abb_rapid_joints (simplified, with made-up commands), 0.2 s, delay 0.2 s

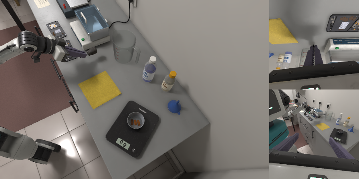R joints 49 34 -27 106 -67 86 -37, 392 -30 1106, -22 88 -41, 98 20 -10, 128. L joints -37 23 60 135 34 -78 30, 270 608 923, 51 49 -70, -76 65 -10, 5. Torso joints 369. Camera 600 127 1636, -4 46 -89, 97 25 8
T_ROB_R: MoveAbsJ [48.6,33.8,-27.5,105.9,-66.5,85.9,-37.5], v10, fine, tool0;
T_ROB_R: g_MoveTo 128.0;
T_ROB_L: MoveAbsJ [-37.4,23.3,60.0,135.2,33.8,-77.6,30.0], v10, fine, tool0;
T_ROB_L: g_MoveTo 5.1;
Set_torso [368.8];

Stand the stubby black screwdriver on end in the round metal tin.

T_ROB_L: MoveAbsJ [-17.1,39.7,49.5,135.1,37.1,-104.1,66.7], v500, fine, tool0;
T_ROB_L: g_MoveTo 0.0;
